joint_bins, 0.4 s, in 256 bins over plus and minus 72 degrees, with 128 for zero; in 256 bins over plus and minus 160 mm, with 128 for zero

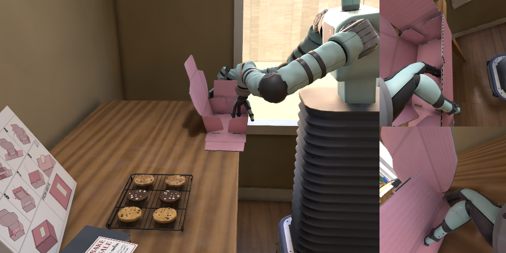R joints 30 28 -13 76 113 -75 39, 514 -124 856, -35 87 -34, 93 27 -25, 81, tips 10 -11 103, 17 90 104, 4 90 106. L joints 64 36 -69 106 85 -92 59, 400 42 835, -25 31 -92, -60 70 40, 81, tips 13 6 104, 18 -89 104, 3 -91 105. Torso joints 255. Base. Camera 423 1488 1378, 13 -92 -37, -99 -12 -3

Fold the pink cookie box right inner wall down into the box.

125 137 120 147 116 134 186 244 129 127 128 128 127 129 128 128 128 128 128 128 128 128 128 128 254 128 128 128 128 128 128 127 129 129 128 128 128 128
